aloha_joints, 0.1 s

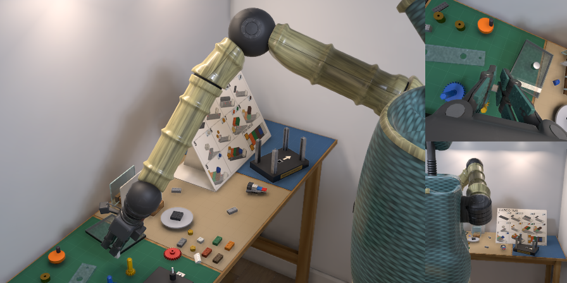R joints 114 -10 37 92 78 37 -73, 792 189 75, 50 4 -87, 8 -100 0, 11. Torso joints 704. Base. Camera -68 1049 1116, 45 -73 -52, -85 -53 0
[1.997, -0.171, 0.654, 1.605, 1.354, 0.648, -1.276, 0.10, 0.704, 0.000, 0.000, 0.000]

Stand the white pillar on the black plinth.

[2.050, -0.125, 0.655, 1.668, 1.360, 0.648, -1.271, 0.05, 0.704, 0.000, 0.000, 0.000]
